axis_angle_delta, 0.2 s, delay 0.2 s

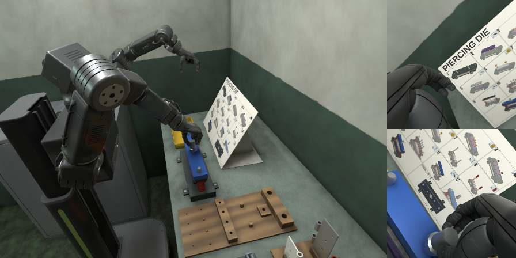R 429 -32 159, -3 0 -100, 95 31 -2, 18, tips 12 25 104, 21 55 105, 5 55 105, -8 36 47, -18 35 43. L 500 329 334, 0 0 -100, -100 0 0, 65, tips 13 0 104, 20 -78 105, 5 -78 105, -8 -34 56, -18 -33 50. Base. Camera 345 -742 680, 11 83 -54, 98 -19 -9

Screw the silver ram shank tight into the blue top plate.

right position: 0.0 0.1 -0.1; rotation: -0.01 -0.01 -1.00 58.4; gripper: 0.3; thumb: 0.3 1.7 -0.5; index: -0.2 -1.0 -0.3; middle: 0.0 -0.7 -0.3; ring: 0.0 -0.1 0.0; little: 0.0 0.0 0.0
left position: 0.0 -0.1 0.0; gripper: 6.5; thumb: 0.0 0.1 0.0; index: 0.0 -0.1 0.0; middle: 0.0 0.0 0.0; ring: 0.0 0.0 -0.1; little: 0.0 0.0 -0.1
base: 0.0 0.0 0.0
